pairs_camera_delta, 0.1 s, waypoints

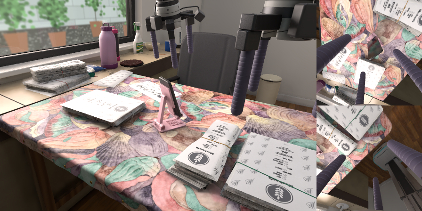R 172 -9 334, -2 91 42, 84 24 -48, 116. L 51 -158 691, 16 82 55, -1 56 -83, 116. Camera 414, 2 -90 -43

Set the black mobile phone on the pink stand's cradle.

R: position x=-1 y=+0 z=+0 rotation rx=+0.1 ry=+0.0 rz=-0.1 | L: position x=-10 y=-1 z=-15 rotation rx=+0.1 ry=+0.2 rz=-0.4
